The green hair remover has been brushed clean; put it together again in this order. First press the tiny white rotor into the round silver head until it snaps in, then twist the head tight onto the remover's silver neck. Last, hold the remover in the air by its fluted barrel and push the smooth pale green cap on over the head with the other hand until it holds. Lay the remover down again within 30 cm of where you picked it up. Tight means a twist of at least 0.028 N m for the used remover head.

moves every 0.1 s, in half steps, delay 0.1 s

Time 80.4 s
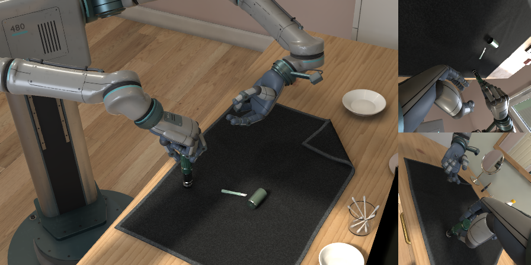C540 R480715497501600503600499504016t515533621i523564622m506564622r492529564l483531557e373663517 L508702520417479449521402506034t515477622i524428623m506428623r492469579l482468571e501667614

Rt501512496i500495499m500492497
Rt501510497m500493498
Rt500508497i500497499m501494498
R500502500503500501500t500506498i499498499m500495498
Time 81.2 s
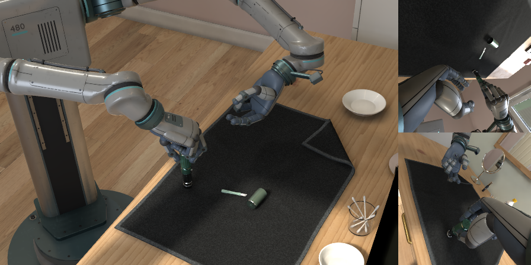C540 R480715497500600505600500504017t515532622i523564622m506564622r492529564l483531557e374664517 L508702520417479449521402506034t515477622i524428623m506428623r492469579l482468571e501667614

R500504500t502518494i499493499m500491497
Rt501516495
R500500500t501512496i499494499m500492497l501500500
Rt500511496m500492497
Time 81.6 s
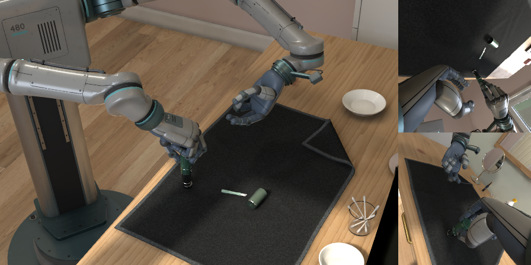C540 R480716497500600505600500504016t515533622i523564623m506564623r492529564l483531557e374664517 L508702520417479449521402506034t515477622i524428623m506428623r492469579l482468571e501667614

Ri499495498
hold
hold
hold
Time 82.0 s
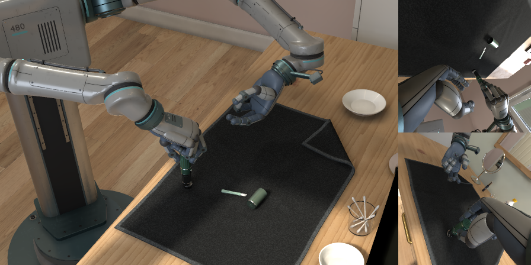C540 R480716497500600505600500504016t515533622i523564622m506564623r492529564l483531556e374664517 L508702520417479449521402506034t515477622i524428623m506428623r492469579l482468571e501667614

R502498499
R502498499502500499500
R502498499504500499500t501513496i500494499m500491497
R502498499504500499500
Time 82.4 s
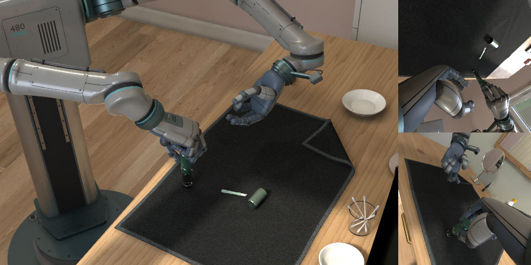C540 R480716497500600506600500504016t515533622i523564622m506564623r492529564l483531556e374664517 L508702520417479449521402506034t515477622i524428623m506428623r492469579l482468571e501667614

hold
R500498500502500499500t501512496i499495499m500492497
Rt501510496i499497499m500493497
Rt501508498i499498500m500494498
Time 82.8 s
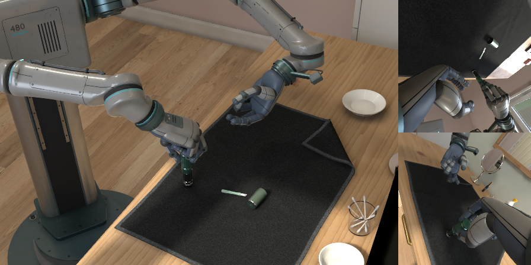C540 R480715497500600507600499504016t515533622i524564622m506564623r492529564l483531556e374665517 L508702520417479449521402506034t515477622i524428623m506428623r492469579l482468571e501667614

Rt501507498m500495498
hold
Rt500506498i500498499
Rt500504499i500500499m500496499r499500500l501500502
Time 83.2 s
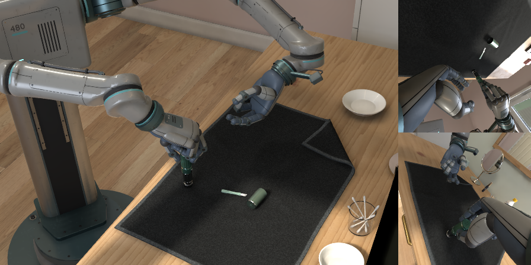C540 R480715497500600508600499504017t515532622i523564623m506564623r492529564l483531556e374665517 L508702520417479449521402506034t515477622i524428623m506428623r492469579l482468571e501667614

R500500500498500501500t500503499i500501500m500497499r499501502l501500504
R499502503t500505499i500499500m500496499r499501503l500500505
Rt501509497i499497500m499494498r500500501
Rt501510497i499496499r500500497l501500500
